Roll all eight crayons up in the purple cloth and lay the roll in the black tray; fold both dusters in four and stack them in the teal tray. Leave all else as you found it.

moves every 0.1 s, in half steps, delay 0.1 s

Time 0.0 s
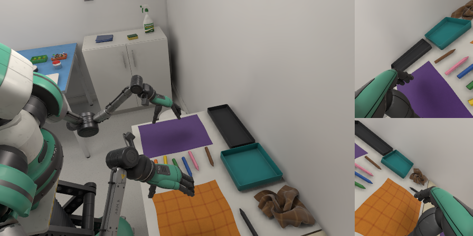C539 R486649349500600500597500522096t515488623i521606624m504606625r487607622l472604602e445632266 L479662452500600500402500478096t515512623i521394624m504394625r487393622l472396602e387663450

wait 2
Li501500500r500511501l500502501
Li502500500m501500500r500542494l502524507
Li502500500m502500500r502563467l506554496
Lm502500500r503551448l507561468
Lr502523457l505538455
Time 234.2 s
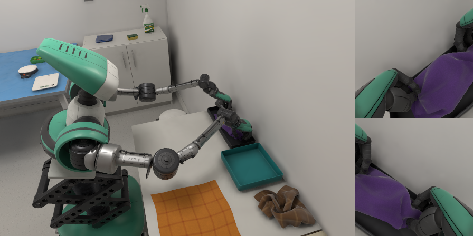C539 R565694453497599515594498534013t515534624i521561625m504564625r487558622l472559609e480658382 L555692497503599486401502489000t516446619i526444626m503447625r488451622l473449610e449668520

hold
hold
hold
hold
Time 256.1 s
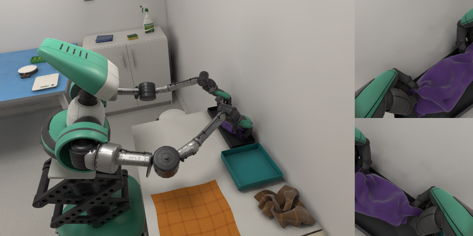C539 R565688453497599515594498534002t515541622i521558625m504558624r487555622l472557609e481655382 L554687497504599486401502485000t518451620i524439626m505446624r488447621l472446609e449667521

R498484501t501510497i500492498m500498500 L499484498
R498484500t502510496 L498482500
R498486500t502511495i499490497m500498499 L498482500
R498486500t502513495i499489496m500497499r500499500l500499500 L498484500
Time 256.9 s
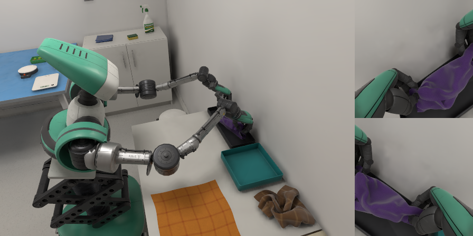C539 R564682454497599514594498534000t515543622i521558625m504557624r487554622l472556609e481653383 L553680496503599486401501485000t518451620i524439626m505446624r488447621l472446609e450663521

Rt503517492i499486495
Rt503518492
Rt503520491i500485494m501494498r500499500
Rt504521490i500484494
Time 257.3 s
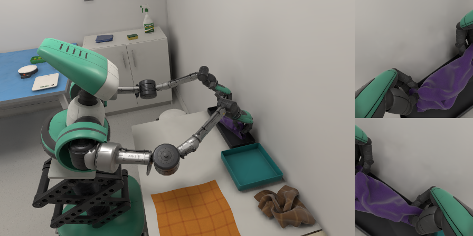C539 R564682454497599514594498534000t515544622i520558625m504557624r487553622l472555609e481652382 L553680496503599486401501485000t518451620i524439626m505446624r488447621l472446609e450663520

Rt504522489i499483493m501493497l500499500 L498498500
Rt504523489m500493497
Rt504524488i498482493 L498498500
Rt504525487m500492496
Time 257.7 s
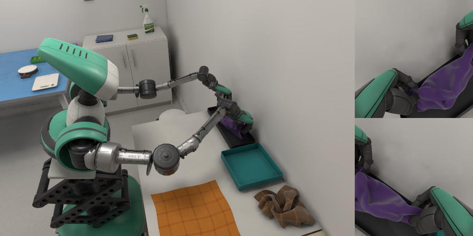C539 R564682454497599514594498534000t515544622i521558625m504557625r487552622l472554609e481652382 L553680496504599486401502485000t518451620i524439626m505446624r488447621l472446609e450663521

Rt505526486i499481492r500499500
Ri498480492
hold
Ri493483493m501492497l500499500
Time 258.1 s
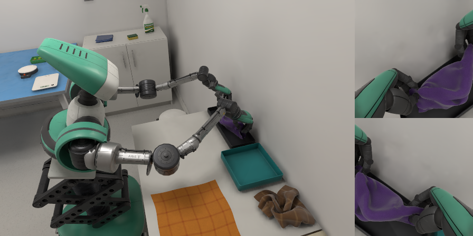C539 R564682454497599514594498534000t515546621i528554625m504557624r487552622l472554609e481652382 L553680496503599486401501485000t518451620i524439626m505446624r488447621l472446609e450663521

Rt504525487i491486494m501491497
Ri493484493
Rt505517492i497485494m500492497r500499500
Rt504510496i497489496m500494498l500499500
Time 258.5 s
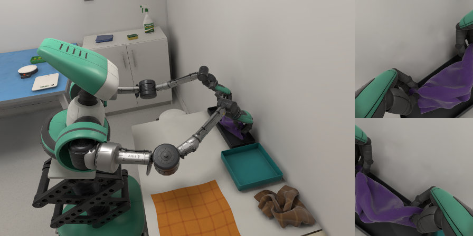C539 R564682454497599514594498534000t513547621i524556626m504558625r487551622l472553609e481652382 L553680496503599486401501485000t518451620i524439626m505446624r488447621l472446609e450663521

Rt503508498i496490497
Rt504508497
Rt504509497i498490496r500499500
Rt505510496i499489496l500499500
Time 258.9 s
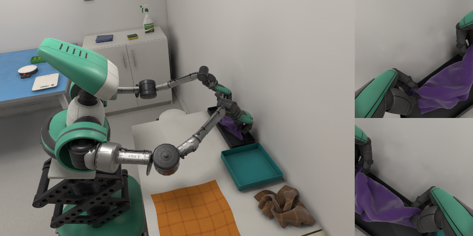C539 R564682454497599514594498534000t512545622i521556626m503558626r487551622l472552609e481652382 L553680496503599486401501485000t518451620i524439626m505446624r488447621l472446609e450663521

hold
hold
hold
hold
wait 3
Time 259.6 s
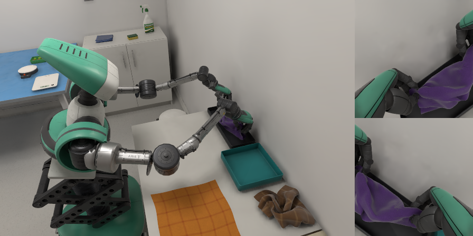C539 R564682454497599514594498534000t512545622i522556626m503558626r487550622l472551609e481652382 L553680496503599486401501485000t518451620i524439626m505446624r488447621l472446609e450663521

hold
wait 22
R500494500 L498492500
R500490500 L498484500
R498486500 L500480500
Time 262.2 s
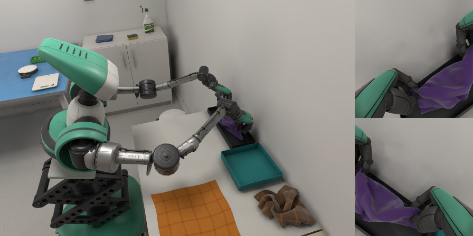C539 R564682454497599514594498534000t512545622i522556626m503558626r487550622l472551609e481652383 L553679496503599486401501485000t518451620i524439626m505446624r488447621l472446609e450663521

R498486500 L500480498
R500488500 L499480498
R500488500 L499480498
R498488500 L500480500
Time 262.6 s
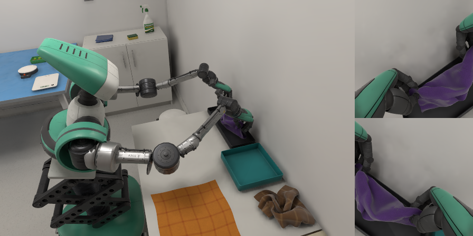C539 R564679454497599514594498534000t512545622i522556626m504558626r487550622l472551609e481651383 L553675496503599486401501485000t518451620i524439626m505446624r488447621l472446609e451661520

R498488500 L500480500
R498488500 L499480498
R498486500 L499480498
R500486500 L498480500
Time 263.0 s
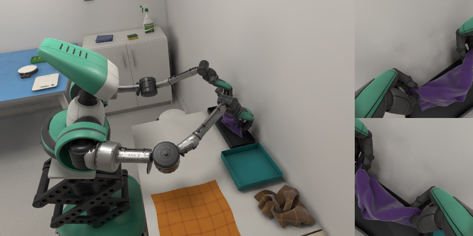C539 R564677454497599514594498534000t512545622i522556626m504558626r487550622l472551609e482650383 L553671496504599486401502485000t518451620i524439626m505446624r488447621l472446609e452658519

R500486502t505511496m501494497 L500480500
R498488501t505512495m501493497 L500480500
R499490498i498489495 L498480500
R499492498t505513495i498488495 L498488500
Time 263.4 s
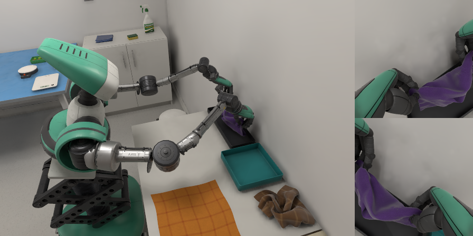C539 R564674454497599515594498534000t512545622i522556626m504558626r487550622l472551609e482649384 L553667496503599486401501485000t518451620i524439626m505446624r488447621l472446609e452656519

Rt505514494
hold
Ri499487495
Rt505515494m501492497
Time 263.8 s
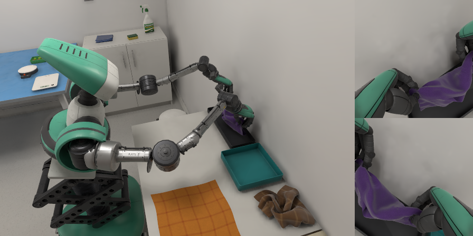C539 R564674454497599515594498534000t512545622i521556626m504558626r487550622l472551609e482649384 L553666496503599486401501485000t518451620i524439626m505446624r488447621l472446609e453655519

Rt505516493
Ri499486495
Rt505517492i499486494m500492496
Rt505518492i498485494
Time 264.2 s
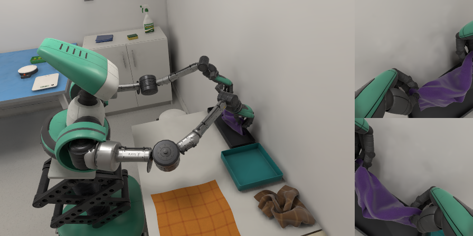C539 R564674454497599515594498534000t512546622i522556626m504558626r487550622l472551609e482649384 L553666496504599486401502485000t518451620i524439626m505446624r488447621l472446609e453655519

R498496500m500491496
Rt505519491
Rt506520491i498484493
Rt506520490
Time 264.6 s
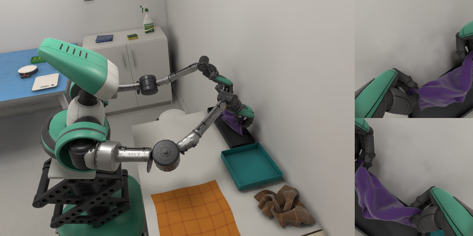C539 R564673454497599514594498534000t512546622i522556626m503557626r487550622l472551609e482649384 L553666496504599486401501485000t518451620i524439626m505446624r488447621l472446609e453655519

Rt506521490
Ri498483493
Rt507522489m502490495
Ri499482492
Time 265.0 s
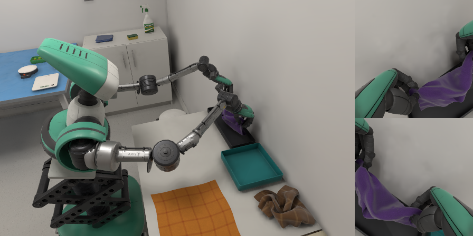C539 R564673454497599515594498534000t511546622i521556626m503557626r487550622l472551609e482649384 L553666496503599486401501485000t518451620i524439626m505446624r488447621l472446609e453655519

Rt508523488
Rt508524488
Ri499481492m500489495
Rt507525487
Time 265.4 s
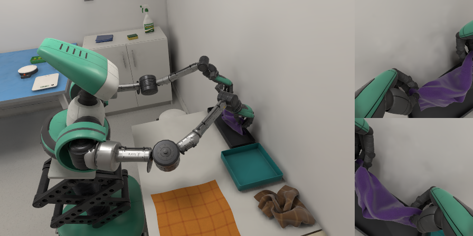C539 R564673454497599515594498534000t512546622i521556626m504558626r487550622l472551609e482649384 L553666496504599486401501485000t518451620i524439626m505446624r488447621l472446609e453655519

hold
Rt506526485m501488494
hold
hold
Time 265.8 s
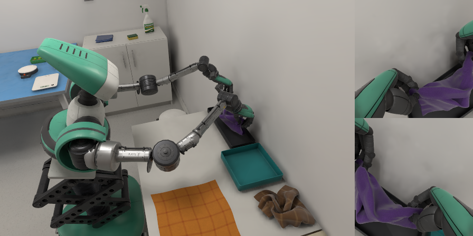C539 R564673454497599515594498534000t514547622i529552625m503557626r487550622l472551609e482649384 L553666496503599486401501485000t518451620i524439626m505446624r488447621l472446609e453655519

hold
hold
hold
hold
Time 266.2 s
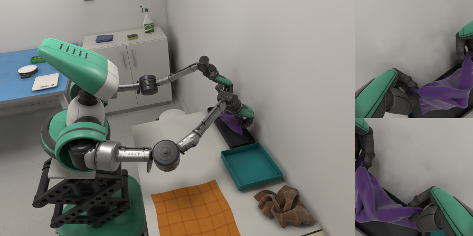C539 R564673454497599515594498534000t514548621i529552625m504558626r487550622l472551609e482649384 L553666496503599486401501485000t518451620i524439626m505446624r488447621l472446609e453655519

hold
hold
hold
hold
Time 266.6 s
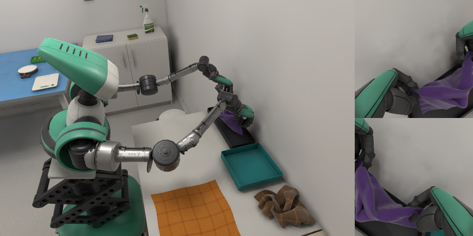C539 R564673454497599514594498534000t514548621i529552625m504558626r487550622l472551609e482649384 L553666496503599486401501485000t518451620i524439626m505446624r488447621l472446609e453655519

hold
R496490499 L496490499
R494484499 L494482499
R490480498 L490478498
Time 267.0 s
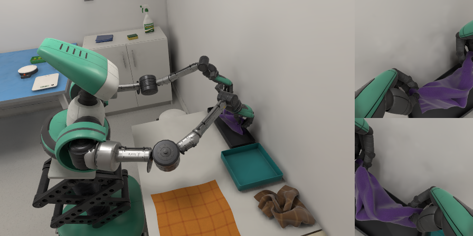C539 R564673454497599514594498534000t514548621i529552625m504558626r487550622l472551609e482649384 L553666496503599486401501485000t518451620i524439626m505446624r488447621l472446609e453655519

R484482496t505522488i491487494m501489495 L486482497
R479488495t505524487i491486493 L478488497
R471492493t506525486i493484492m501488495 L470492495
R465494494i497481491 L466494494
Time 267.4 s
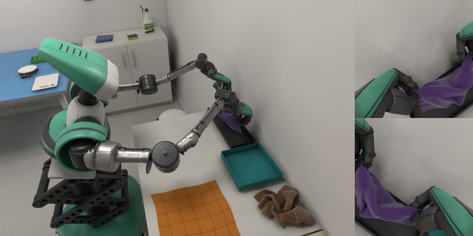C539 R561670453497599514594498534000t510548621i522554626m503559627r487550622l472551609e481648381 L550662495504599486401502485000t518451620i524439626m505446624r488447621l472446609e452655520

R463496493t510524487m501485493e495502468 L463496493
R461498493 L461496493e486518525
R461498493i495484492r500499500 L461496493
R461498493 L460496495
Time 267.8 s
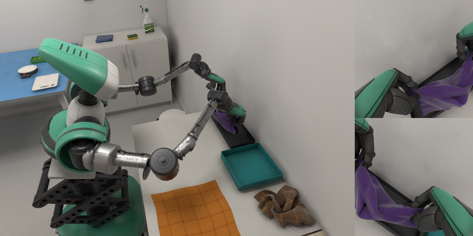C539 R553669452497599515594498534000t510549621i525551625m504560627r487550622l472551609e480649374 L542662493504599487401502485000t518451620i524439626m505446624r488447621l472446609e449660525

R461496491i494486493 L460498495
R463498491i492488494 L463498493500500500500
R463502493 L463500493
R463506493i497485493 L465504494
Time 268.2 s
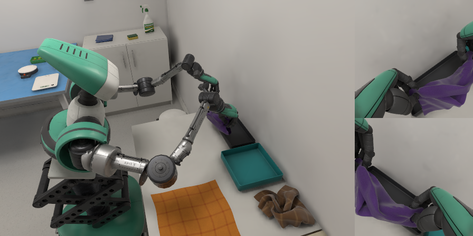C539 R546669450497599515594497534000t511550620i525550624m503560627r487549622l472551609e479651368 L535662492504599487401502485000t518451620i524439626m505446624r488447621l472446609e447664529

R465506494i502482492 L465508494
R465510494t514519491i503484493m502485493 L465510494
R465512494t513513495i503488495m502487494 L465510494
R466512494t511505499i502493497m501490495e491500479 L466512496
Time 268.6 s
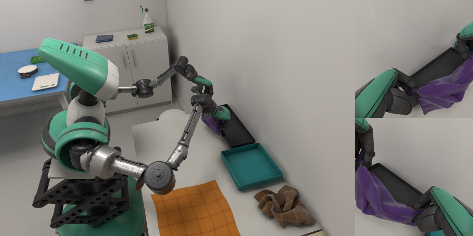C539 R537671449497599515594498534000t505550619i518552625m503561628r487549622l472551609e477653363 L526664490504599487401502485000t518451620i524439626m505446624r488447621l472446609e444668532

R466512494t512509498i501491497m501489495 L466512496
R465510494t511512495i500490495m500487494 L465510494
R463512493t511516493i499488495 L463508493
R461508493t511519491i499486494m501485493l500499500 L461506493
